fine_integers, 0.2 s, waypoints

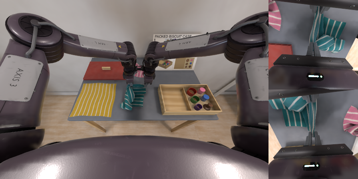R 526 -84 97, 0 6 -100, 100 0 0, 9. L 530 22 98, 0 -5 -100, -100 0 0, 2. Base. Head 0 56. Camera 128 0 629, 55 0 -83, 0 -100 0
52588,-8358,9745,-21961,-21863,-590,876,52977,2242,9789,21901,-21950,573,231,0,0,0,5,9782

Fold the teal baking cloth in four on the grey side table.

54334,-8372,8071,-21981,-21865,-638,622,54683,2207,8046,21919,-21958,605,327,17,1,-3,1,9780
